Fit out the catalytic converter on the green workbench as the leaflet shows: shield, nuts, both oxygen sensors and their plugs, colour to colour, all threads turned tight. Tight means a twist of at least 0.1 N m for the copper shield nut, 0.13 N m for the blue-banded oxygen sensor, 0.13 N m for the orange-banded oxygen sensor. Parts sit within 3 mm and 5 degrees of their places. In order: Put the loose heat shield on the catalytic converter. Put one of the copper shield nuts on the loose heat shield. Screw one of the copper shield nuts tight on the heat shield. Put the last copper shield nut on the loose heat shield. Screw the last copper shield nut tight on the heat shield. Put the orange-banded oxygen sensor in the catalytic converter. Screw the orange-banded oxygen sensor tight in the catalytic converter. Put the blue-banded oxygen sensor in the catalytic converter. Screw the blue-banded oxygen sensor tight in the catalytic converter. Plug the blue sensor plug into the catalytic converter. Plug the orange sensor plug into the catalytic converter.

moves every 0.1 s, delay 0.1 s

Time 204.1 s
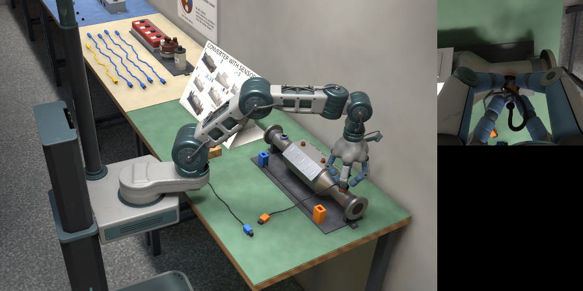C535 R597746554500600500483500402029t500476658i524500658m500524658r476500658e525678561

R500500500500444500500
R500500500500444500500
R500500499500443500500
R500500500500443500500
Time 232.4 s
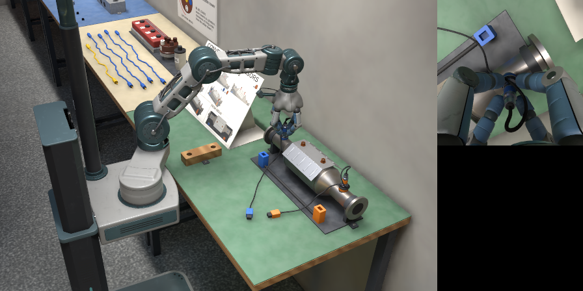C535 R557745627500600500563500577028t500476657i524500657m500524657r477500657e487675611

R500500500500447500500e500502501
R500500500500466500500
hold
hold
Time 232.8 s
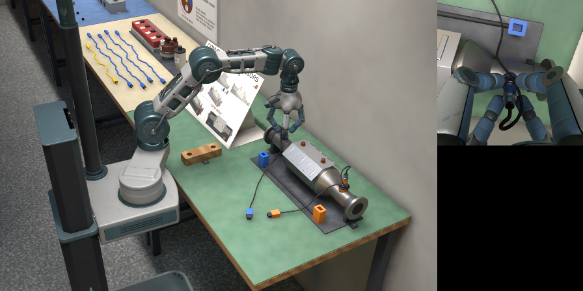C535 R557745627500600500507500600028t500476657i524500657m500524657r477500657e487676611

R500500500t500505500i496500500m500495500r504500500
hold
Rt500505500i496500500m500495500r504500500
Rt500505500i495500500m500495500r504500500
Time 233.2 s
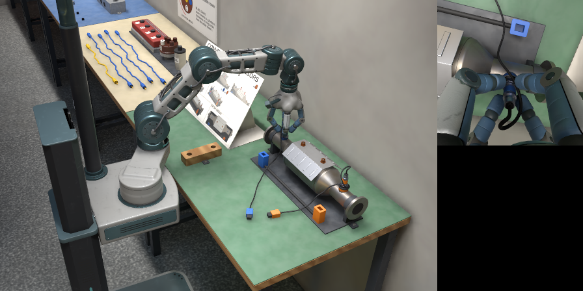C535 R557745627500600500508500600020t500481657i521500657m500520658r480500657e487676611

Rt500505500m500495500r504500500
Rt500503500i495500500m500495500r504500500
Rt500500499i494500499m500499499r499500500
Rt500499499i493500499m500500499r499500500
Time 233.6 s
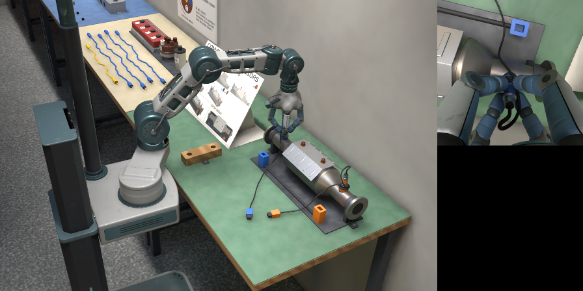C535 R557745627500600500508500600015t500483658i519500659m500517658r482500658e487676611

Ri493500499
Rt500501499i497500498m500498499r502500499
Rt500505498i493500496m500493497r507500497
Rt500508497i488500493m500489495r511500495
R501500500500503500500m500489495r511500495
R501500500500521500500i486500493m500488494r512500494
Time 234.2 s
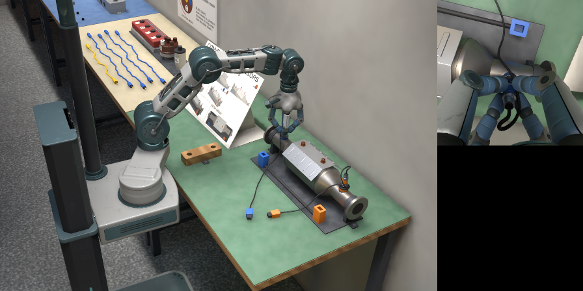C535 R557745627500600500508500600013t500484657i517500658m500516657r483500657e487676611

R501500500500540500500t500507496
R500499500500551500500i486500493m500488494
R500499499500553500500
R500499499500553500500e498503500
